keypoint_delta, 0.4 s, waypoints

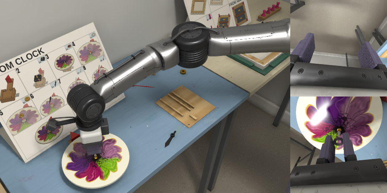R -144 697 538, -1 100 0, -23 0 97, 20. L 332 535 280, 0 100 0, -68 0 74, 94. Base. Camera 798, 0 68 73, 100 -1 0

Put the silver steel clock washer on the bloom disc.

R498519500499499521508499483 L500500500 B500500500
